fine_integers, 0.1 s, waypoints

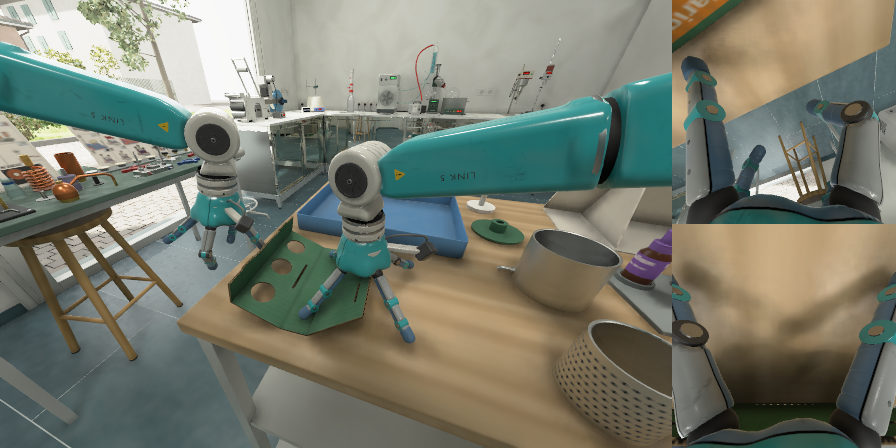R 436 37 -9, 0 -5 -100, -67 74 -4, 126, tips 0 -105 99, 104 0 100, 0 105 99, -105 0 99. L 449 311 28, -6 18 -98, -97 -26 1, 66, tips 0 40 120, 91 0 113, 0 -40 120, -95 0 110. Base. Head 13 30. Camera 163 20 288, 84 20 -50, 23 -97 0
43607,3684,-894,11226,-29090,760,12610,0,-10498,9885,10391,0,10038,0,10524,9852,-10525,0,9850,44938,31055,2814,-23958,18448,2396,6645,0,3955,11989,9127,0,11281,0,-4030,12007,-9520,0,10952,0,0,0,2297,5248

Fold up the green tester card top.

43440,3579,-1813,11122,-28807,1396,12610,0,-10496,9865,10510,0,9922,0,10530,9789,-10640,0,9677,44962,29516,3385,-24104,18271,2448,6694,0,3904,11946,9478,0,10956,0,-4035,12038,-9614,0,10836,14,0,0,2387,5248
